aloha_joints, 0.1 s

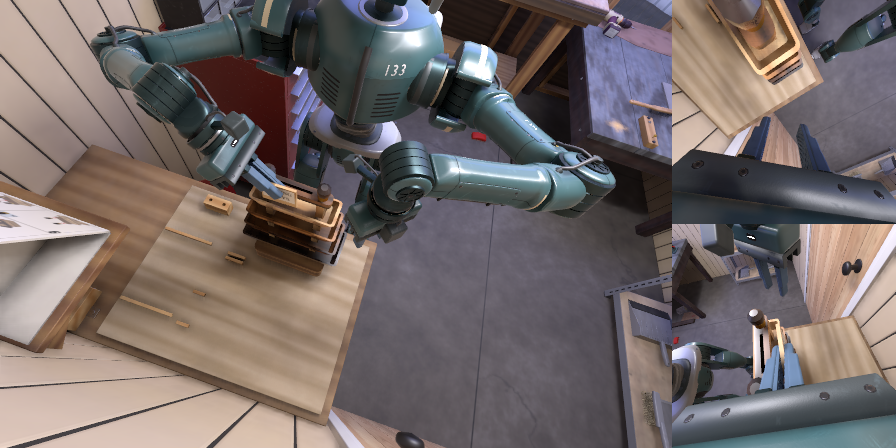R joints 88 48 -63 108 -63 71 -30, 429 -68 364, 3 73 -68, 100 0 4, 4. L joints 108 34 -87 100 -73 99 -68, 431 117 313, 0 0 -100, -69 72 0, 38. Torso joints 466. Base. Camera 682 63 828, -44 -2 -90, -30 95 12
[1.888, 0.587, -1.526, 1.754, -1.272, 1.736, -1.180, 0.34, 1.528, 0.843, -1.107, 1.879, -1.099, 1.244, -0.518, 0.04, 0.466, 0.000, 0.000, 0.000]

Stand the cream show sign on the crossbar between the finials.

[1.889, 0.585, -1.526, 1.753, -1.272, 1.736, -1.179, 0.34, 1.585, 0.824, -1.108, 1.944, -1.102, 1.254, -0.378, 0.00, 0.466, 0.000, 0.000, 0.000]
